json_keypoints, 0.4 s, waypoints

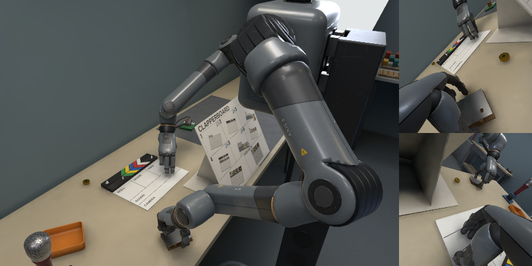R 427 -15 20, 0 -1 -100, -50 87 0, 34, tips 17 21 124, 26 72 125, 6 72 124, -13 40 66. L 221 265 19, 1 0 -100, -92 39 -1, 43, tips 17 -6 120, 27 -87 121, 6 -44 75, -13 -40 67. Base. Camera -115 779 711, 41 -77 -49, -87 -49 4
{"right": {"points": [426.9, -14.4, 140.1, 440.1, -38.5, 20.2, 413.3, 8.4, 20.0], "thumb": [17.0, 21.5, 123.8], "index": [25.8, 71.7, 124.6], "middle": [5.6, 72.3, 124.5], "ring": [-13.1, 39.9, 66.4]}, "left": {"points": [220.5, 265.6, 139.4, 192.1, 277.8, 19.2, 250.3, 252.9, 19.6], "thumb": [17.3, -5.6, 119.9], "index": [27.3, -86.9, 120.9], "middle": [5.6, -43.8, 74.9], "ring": [-13.1, -40.1, 66.6]}, "base": [0.0, 0.0, 0.000]}

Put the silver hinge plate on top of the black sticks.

{"right": {"points": [427.5, -16.1, 134.1, 439.8, -38.9, 13.9, 413.2, 7.4, 14.3], "thumb": [16.6, 22.3, 123.5], "index": [26.2, 71.3, 124.3], "middle": [5.6, 71.7, 124.1], "ring": [-13.3, 39.9, 66.5]}, "left": {"points": [222.1, 266.4, 129.8, 193.3, 278.6, 9.7, 251.9, 253.6, 10.0], "thumb": [17.1, -5.3, 119.8], "index": [27.3, -87.2, 120.9], "middle": [5.6, -43.8, 74.8], "ring": [-13.1, -40.0, 66.6]}, "base": [-0.1, 0.0, 0.000]}
